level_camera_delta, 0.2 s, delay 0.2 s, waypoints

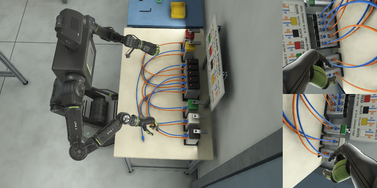R 57 1472 431, 50 65 -57, 76 -1 65, 14, tips 15 27 124, 15 67 126, 6 43 74, -10 40 66, -21 39 60. L 80 1471 1010, 52 64 57, -74 0 67, 14, tips 15 -26 124, 15 -67 125, 7 -43 74, -10 -40 66, -21 -39 60. Base. Camera 1607, -1 91 42, 100 1 0

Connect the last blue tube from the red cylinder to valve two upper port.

R456507502499532498499t500499499i500500500m500500500r500501500l500500500 L458507570501466498500t500500500i500500500m500500500r500500500l500500500 B500500500
